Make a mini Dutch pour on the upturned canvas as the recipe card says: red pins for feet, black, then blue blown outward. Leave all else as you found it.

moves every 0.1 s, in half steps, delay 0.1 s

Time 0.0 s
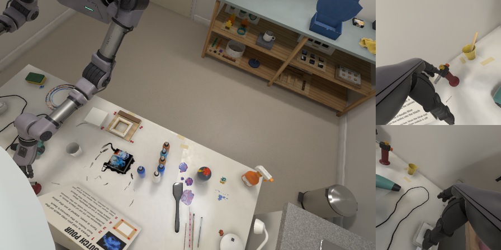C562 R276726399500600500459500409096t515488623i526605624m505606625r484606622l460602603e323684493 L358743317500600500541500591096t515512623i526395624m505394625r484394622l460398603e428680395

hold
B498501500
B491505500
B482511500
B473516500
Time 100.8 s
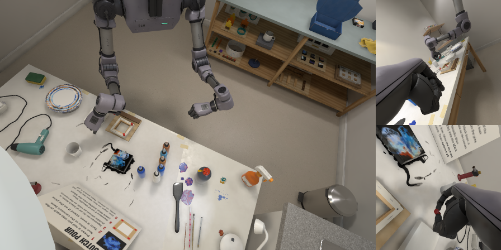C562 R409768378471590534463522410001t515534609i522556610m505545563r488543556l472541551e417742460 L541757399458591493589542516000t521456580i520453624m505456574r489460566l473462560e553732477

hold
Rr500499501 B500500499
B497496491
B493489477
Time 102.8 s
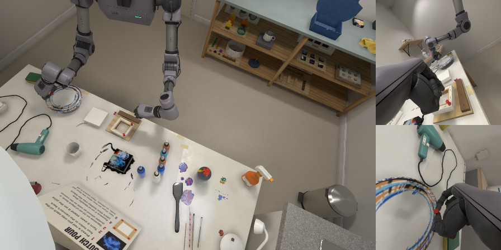C562 R336768426487590542431522431001t515534609i522555610m505545564r488542557l472540552e376742499 L467757395459591509588543480000t521456580i520453624m505456574r489460566l473462560e508732462

hold
hold
R512500495498496495500
R529502485497492487500
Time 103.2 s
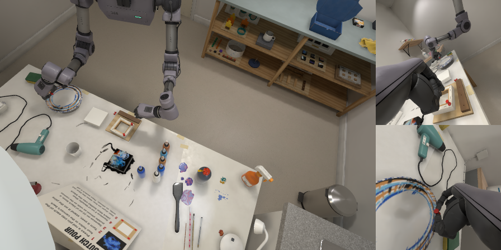C562 R336768426487590542431522431001t515534609i522555610m505545564r488542557l472540552e376742499 L467757395459591509588543480000t521456580i520453624m505456574r489460566l473462560e508732462

R553504475496486480500
R570504465495480473500
R583504458494478468500
R586506457492476467500t501505498m500500501
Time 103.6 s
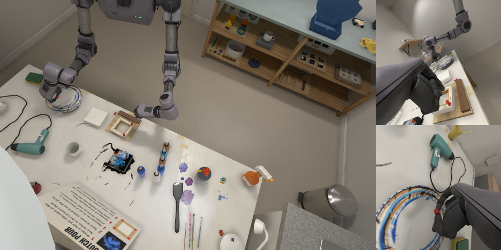C562 R349769420497592538444530423001t515534609i522555610m505545564r488542557l472540552e382742495 L467757395459591509588542480000t521456580i520453624m505456574r489460566l473462560e508732462

R589506455491474464500t501506498i499494496m500500501
R586506456491476464500t501507497i499493495m500500499r500501499
R586506456491476464500t502508497l500501499
R588506456492476462500t502509496i499492495
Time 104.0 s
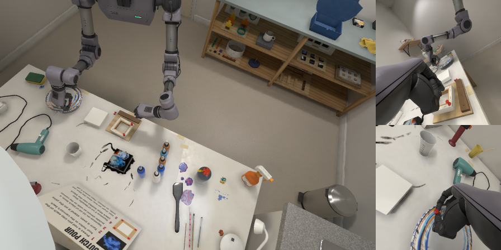C562 R369771410515593533469536412001t515534609i522555609m505545564r488543557l472540552e389741489 L467757395459591509588542480000t521456580i520453624m505456574r489460566l473462560e508732462

R588508456493476463500t502510495i499491494
R586508456493476465500 L498500499
R587508454491476464500 L487502494500498500500
R587508454491476464500 L470506488500496500500
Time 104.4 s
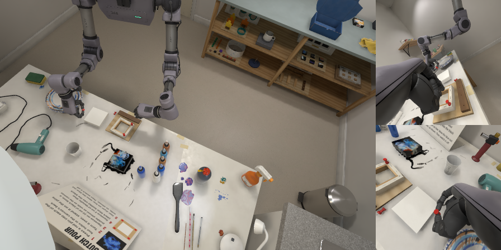C562 R390772400533588533496536407001t515534609i522555609m505545563r488543556l472541551e392738482 L466757395459591509588542481000t521456580i520453624m505456574r489460566l473462560e507732462

R589508455492474462500 L446512478500492500500
R587508454492474462500 L426518468500490500500
R586508453491476464500 L416520463500488500500
R585510455493478465500 L410520460498486499500
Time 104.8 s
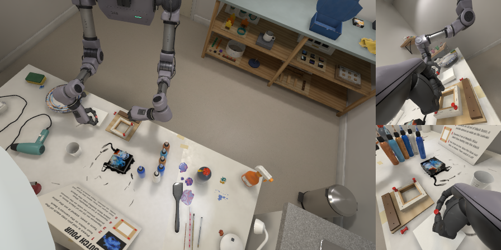C562 R410773390549579536524528407001t515534609i522555609m505545563r488543556l472541551e395733472 L453760390458590507589543486000t521456580i520453624m505456574r489460566l473462560e495730458

R575514461493482470500 L411520463498486499500
R560518469494486477500 L417522466498488499500
R538524481496490485500 L430524475498490499500
R518526491497496492500 L446526483
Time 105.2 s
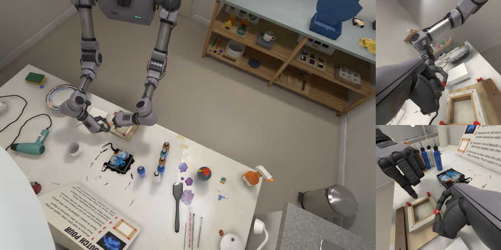C562 R426776382559569541541517411001t515534609i522555609m505545563r488543556l472541551e396726462 L434765382458591504590542494000t521456580i520453624m505456574r489460566l473462560e482725454

R504522497 L469522491498496499500
R499516502t502509496i499492495r500500499 L483516498
R500508500t502506498i499495497 L496510500
R500504500t502505498i500496498
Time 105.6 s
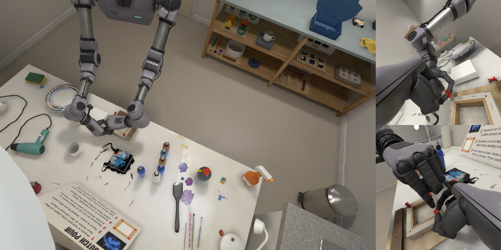C562 R427780381560569541543515411001t515534609i522555609m505545563r488543556l472541551e395726461 L428769380458591502591542496000t521456580i520453624m505456574r489460566l473462560e480723453

Rm500500501r500500501l500499501
L500500500
Rr500499501
L499504502
